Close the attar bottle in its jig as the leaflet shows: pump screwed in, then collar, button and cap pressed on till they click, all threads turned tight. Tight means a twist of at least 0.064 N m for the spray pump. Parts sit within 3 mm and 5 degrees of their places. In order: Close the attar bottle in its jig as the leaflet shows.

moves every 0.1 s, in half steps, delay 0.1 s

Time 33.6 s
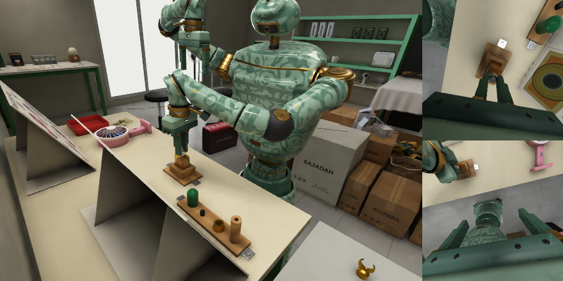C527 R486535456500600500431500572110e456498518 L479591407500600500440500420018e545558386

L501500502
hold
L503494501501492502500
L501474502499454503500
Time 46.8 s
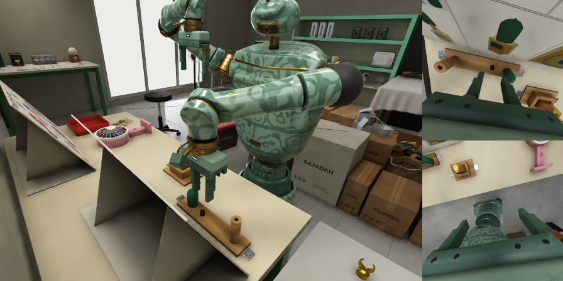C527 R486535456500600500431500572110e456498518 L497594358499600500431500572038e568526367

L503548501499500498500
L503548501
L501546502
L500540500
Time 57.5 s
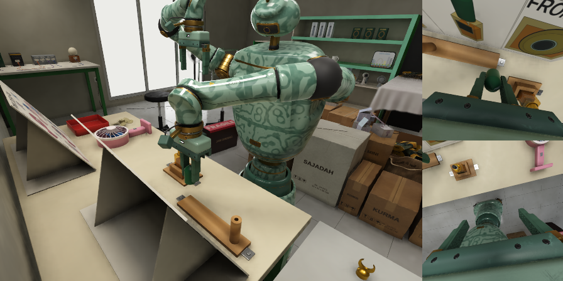C527 R486535456500600500431500572110e456498518 L488590375500600500431500572031e559523373

L474450591
L474458596
L475468593e467468549
L477484577
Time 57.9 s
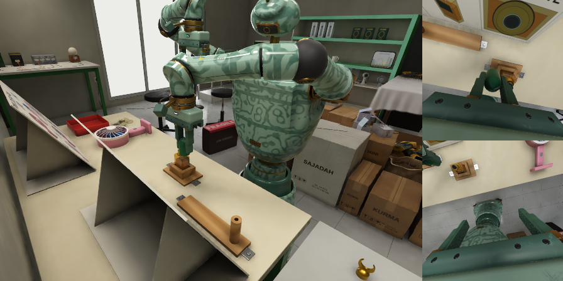C527 R486535456500600500431500572110e456498518 L483581392500600500431500572031e553515381

L484498557
L493510530
L499514510
L501512502
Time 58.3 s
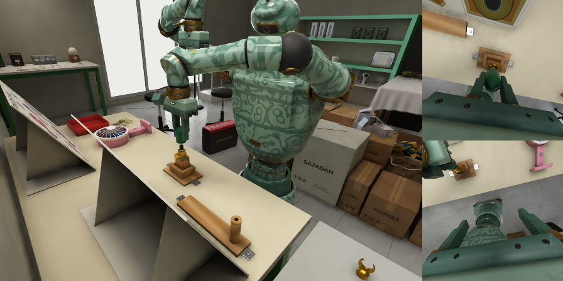C527 R486535456500600500431500572110e456498518 L479578406501600500431501572031e548513388

L502506499
L502502499
hold
L500500500
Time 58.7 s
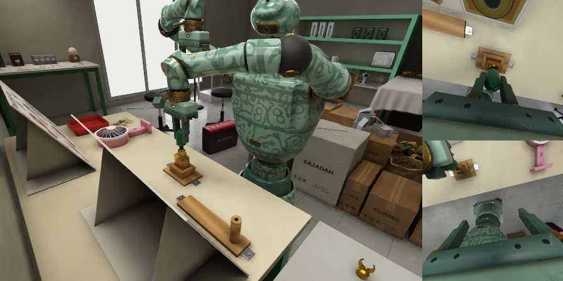C527 R486535456500600500431500572110e456498518 L479581407500600500431500572031e548514388

hold
L501502502
L501518502
L500532500
L500528500
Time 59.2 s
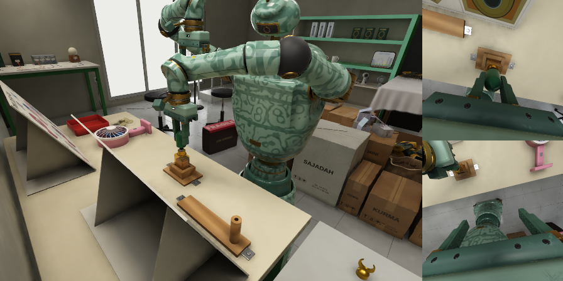C527 R486535456500600500431500572110e456498518 L479582407500600500431500572031e547515387

L502516499
L503510501
L501510502
hold
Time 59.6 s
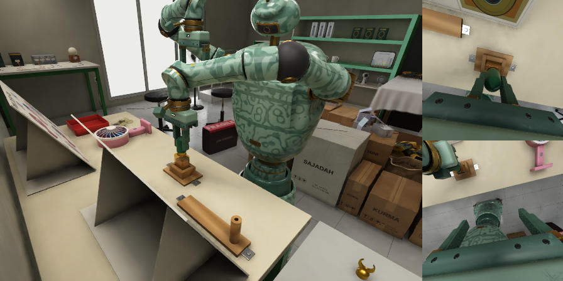C527 R486535456500600500431500572110e456498518 L479587407500600500431500572031e547517387

hold
hold
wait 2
L500506500
L500512500
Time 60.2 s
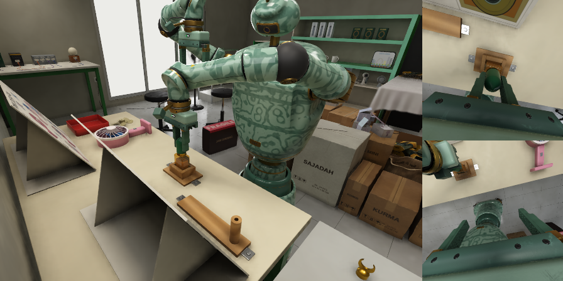C527 R486535456500600500431500572110e456498518 L479588407500600500431500572031e547518387

L501516502
L501516502
hold
hold
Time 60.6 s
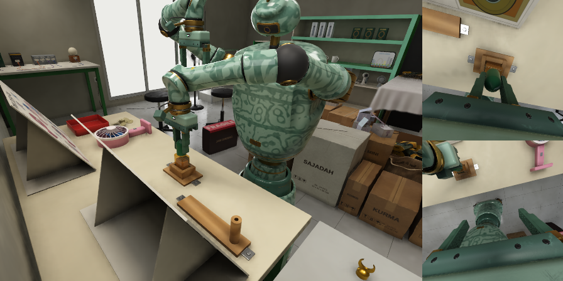C527 R487535456499600500431500572110e456498518 L479590407500600500431500572031e546519387

L500508500
L500502500501502502500
hold
L500502500500500500500
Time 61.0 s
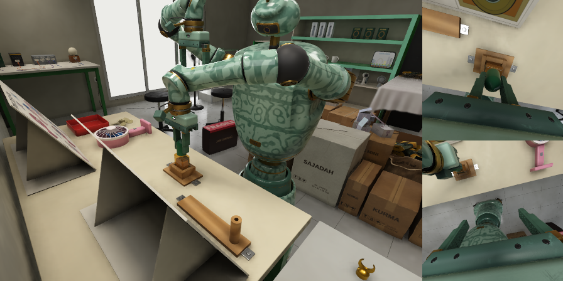C527 R486535456500600500431500572110e456498518 L479590407500600500431500573031e547519386

hold
hold
L500502500500500500539
hold
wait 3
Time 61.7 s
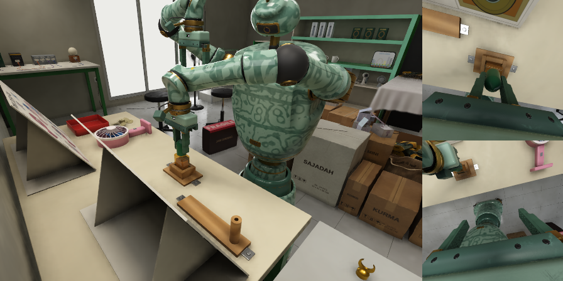C527 R486535456499600500431500572110e456498518 L479590407500600500431500572031e546519386

hold
L501492502
L501458502
L502424503
